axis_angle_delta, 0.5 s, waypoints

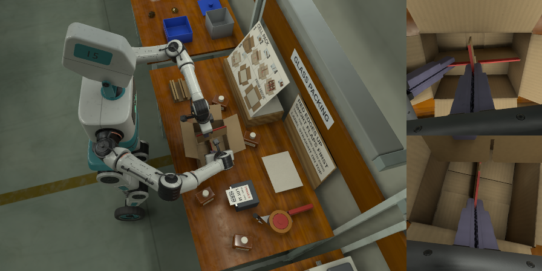R 507 -134 920, -10 55 -83, 98 18 0, 2. L 471 -77 1017, 14 3 -99, -24 97 0, 2. Base. Camera 339 -853 2454, 7 47 -88, 100 -7 5

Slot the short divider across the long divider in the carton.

right position: 0.3 0.3 -0.1; rotation: 0.02 0.04 -1.00 4.0; gripper: 0.0
left position: 0.4 0.0 1.7; rotation: -0.26 0.87 0.42 9.0; gripper: 0.0
base: 0.0 0.0 0.0
